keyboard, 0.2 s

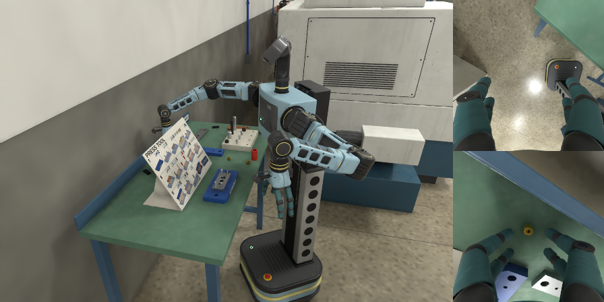R -356 848 1672, 6 100 2, -24 0 97, 47, tips 19 -31 131, 19 33 131, -19 34 131, -19 -33 131. L 152 657 855, 0 100 0, -31 0 95, 112, tips 19 66 131, 19 -66 131, -19 -66 131, -19 66 131. Base. Camera 1738, -1 47 88, 100 3 0

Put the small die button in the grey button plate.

R> d1 f3 x21 thumb 0 9 0 index 0 -8 0 middle 0 -9 0 ring 0 9 0
